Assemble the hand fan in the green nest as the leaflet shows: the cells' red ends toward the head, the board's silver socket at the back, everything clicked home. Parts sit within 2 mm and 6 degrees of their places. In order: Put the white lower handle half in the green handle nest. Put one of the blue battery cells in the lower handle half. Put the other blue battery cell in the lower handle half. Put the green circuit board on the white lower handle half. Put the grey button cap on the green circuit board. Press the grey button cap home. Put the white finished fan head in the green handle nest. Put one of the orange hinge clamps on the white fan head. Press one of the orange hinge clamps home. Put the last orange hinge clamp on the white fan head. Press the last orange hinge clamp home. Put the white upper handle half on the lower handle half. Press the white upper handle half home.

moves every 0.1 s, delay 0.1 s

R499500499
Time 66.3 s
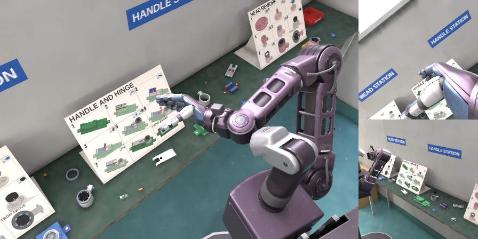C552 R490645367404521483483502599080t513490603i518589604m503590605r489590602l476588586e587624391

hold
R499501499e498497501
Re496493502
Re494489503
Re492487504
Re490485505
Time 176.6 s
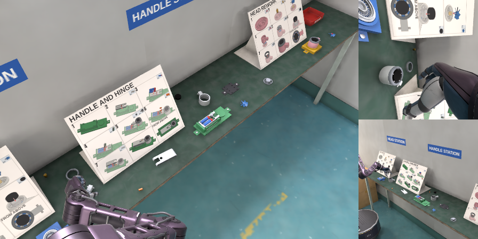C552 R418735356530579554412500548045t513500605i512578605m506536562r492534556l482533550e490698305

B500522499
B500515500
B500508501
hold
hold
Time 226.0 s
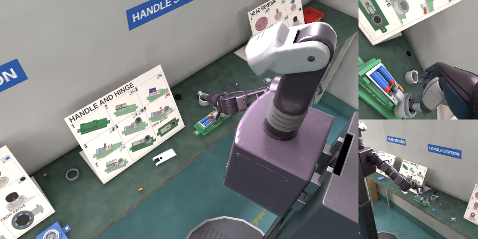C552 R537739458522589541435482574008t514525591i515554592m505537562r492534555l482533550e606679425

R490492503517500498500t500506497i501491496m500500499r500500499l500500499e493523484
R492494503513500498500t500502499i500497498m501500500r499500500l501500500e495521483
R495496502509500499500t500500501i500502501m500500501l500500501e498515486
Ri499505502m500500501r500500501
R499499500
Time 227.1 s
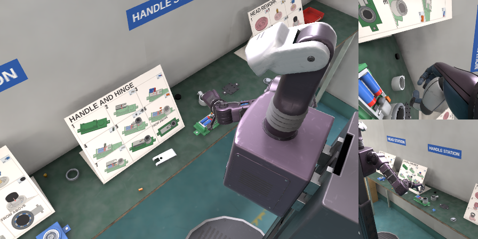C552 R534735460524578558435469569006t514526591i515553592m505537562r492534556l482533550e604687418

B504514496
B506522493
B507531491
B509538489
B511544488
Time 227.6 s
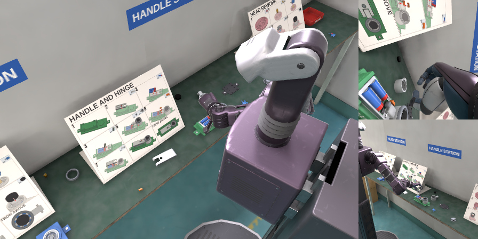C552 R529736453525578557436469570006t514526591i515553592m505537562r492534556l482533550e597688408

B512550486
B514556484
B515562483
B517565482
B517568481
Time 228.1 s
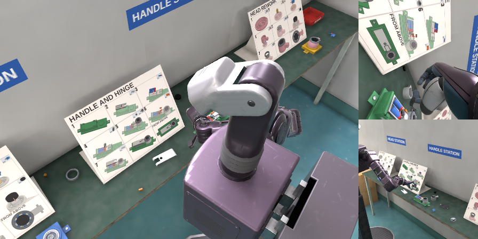C552 R514735435528578556440469574006t514526591i515553592m505537562r492534556l482533550e579688385

B518570480
B518573479
B519573479
B519573479
B518571480
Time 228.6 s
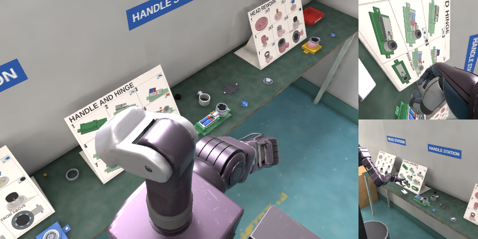C552 R494735412532578554446469578006t514526591i515553592m505537562r492534556l482533550e554687358

B517569481
B517567481
B516563482
B515558484
B513553485
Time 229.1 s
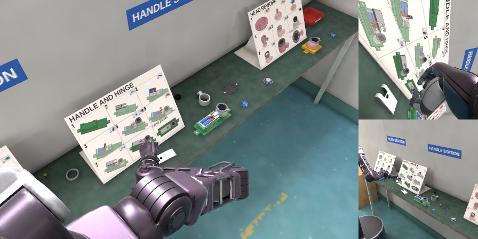C552 R473735392536578551451469581006t514526591i515553592m505537562r492534556l482533550e530687335

B512547487
B510540488
R500500500 B508533490
B506526493
B504518495
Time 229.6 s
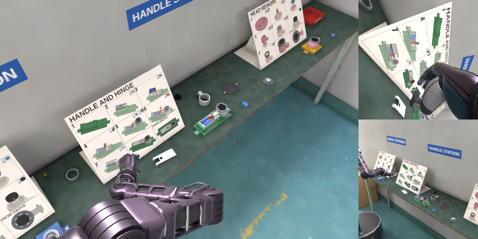C552 R460735381538578550455469584006t514526591i515553592m505537562r492534556l482533550e516687322

B502511497
hold
hold
hold
hold
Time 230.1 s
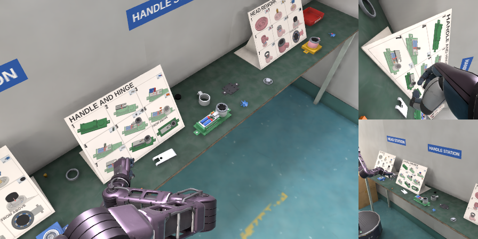C552 R457736379538578549455469584006t514526591i515553592m505537562r492534556l482533550e514687320

hold
R500500497497500501500
R503502495494501503500e506498495
R507504492490502506500e509497491
R509505489487502508500e512493492
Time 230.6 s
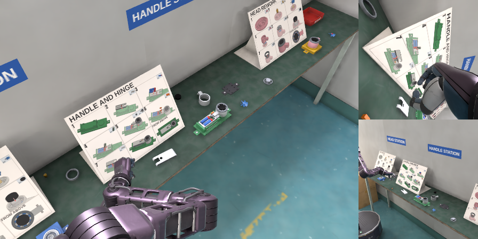C552 R458736378537581545457472586006t514526591i515553592m505537562r492534556l482533550e516687319

R510505487485502509500e515485499
R510506487483503509500
R509510488483503510500
R508515490484503509500
R506524494487502507500
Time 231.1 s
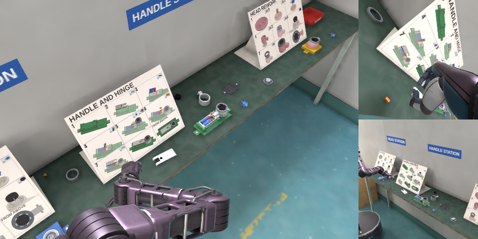C552 R463740372524595521464489592006t514526591i515553592m505537562r492534556l482533550e522680319

R503531497490502506500
R501530499492501505500
R500523500495501503500
R499512500
R499505500499500501500
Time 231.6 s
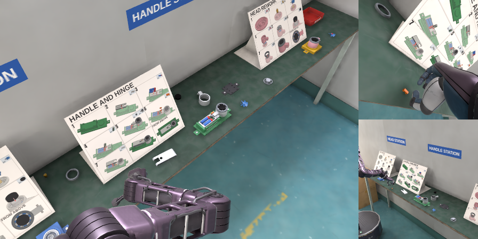C552 R464753370517598506466500594006t514526591i515553592m505537562r492534556l482533550e520683318

hold
hold
hold
R500505499
R500511499
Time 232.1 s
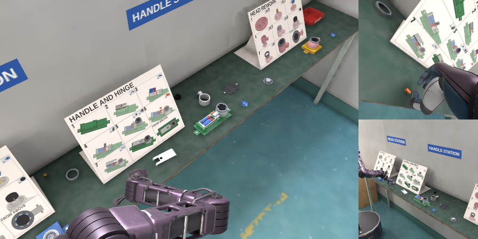C552 R464754370516599506466500594006t514526591i515553592m505537562r492534556l482533550e520683318

R500516500
R500516501
R501514501
R501512500
R500507499
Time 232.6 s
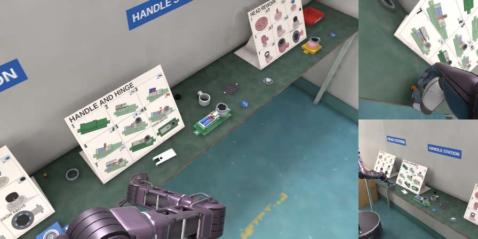C552 R465761371516599506466500594006t514526591i515553592m505537562r492534556l482533550e518687316

R500503499501500499500
hold
hold
hold
Rt500506500i500495500
hold
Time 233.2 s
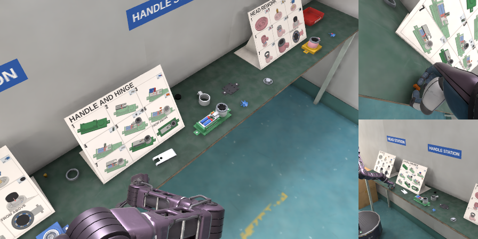C552 R465762370517598506466500594005t514527591i515552592m505536562r492534556l482533550e517687315

Ri501495500
Rt500503500i501495500
Rt500502500i501495500
Rt500498499i500499499
Rt500501498i500498498m500500499r500500499l501500499
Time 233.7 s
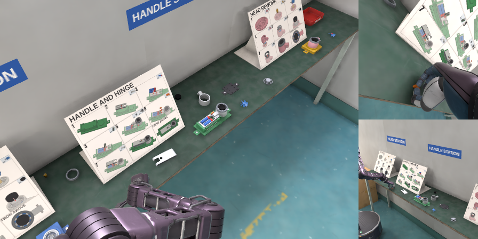C552 R465762370517598507466500594000t514531591i516546593m505536562r492534556l482533550e517687315

Rt501502498i500498498m500500497r500500497l501500498
R499496500t501504499i501497499
R499490500t501503499m500500497l500500498e504492505
R499485500503499498500i500497499m500500497r500500498l500500498e505492504
R499483500506498496500r500500498l500500498
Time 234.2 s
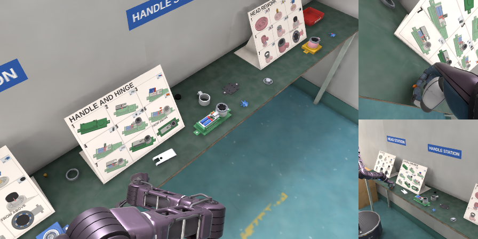C552 R465759371518598508466499594000t515532590i516546592m505537558r492534553l482533548e519685316

R498481500511498494500m500500498r500500498l500500498
R498477501514497492500t500503499r500501498
R498473501517496491500
R499469502518496490500
R499468502518496490500
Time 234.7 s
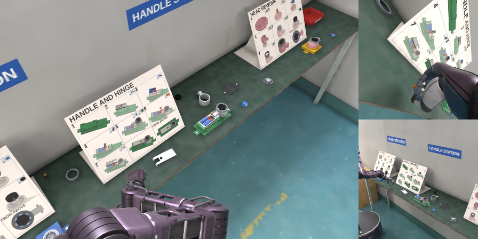C552 R465747372528591531460482590000t515532590i516546592m505537556r492535550l482533546e520686313

R499469501516496491500e503497498
R499475501513497492500
R499481501510498494500
R499490501506499497500e500503494
R499495500
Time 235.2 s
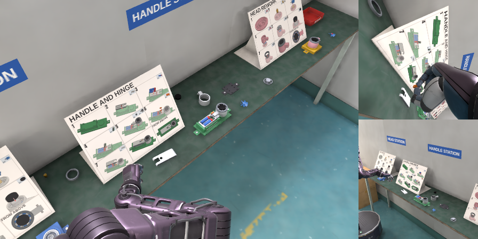C552 R465736373536579549453470583000t515532590i516546592m505537556r492535550l482533546e521685312

R499499500501500499500i501496498l500501499
hold
R499500500
hold
B500496500
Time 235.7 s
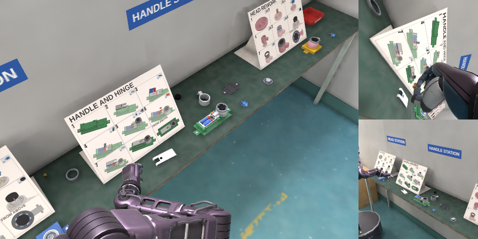C552 R465735373537579550453469583000t515532590i516546592m505537556r492535550l482534545e521686311

B500489500
B500481500
B500473500
B500466500
B500459500
